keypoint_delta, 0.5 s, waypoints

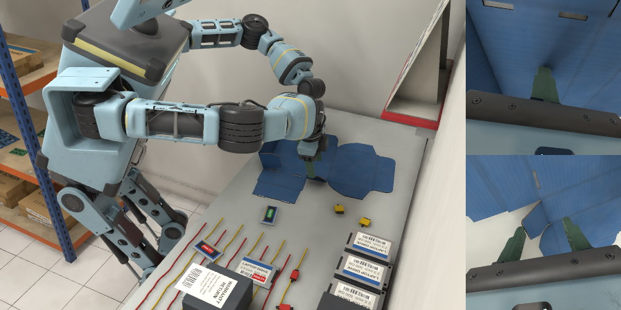R 244 736 1010, 21 97 13, 41 -21 89, 63. L 229 788 1183, -12 96 -24, 89 0 -46, 0. Base. Camera 806, 0 57 82, 100 1 0

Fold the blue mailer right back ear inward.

R509535547539496549530464531 L500512499499499495491498499 B500501501
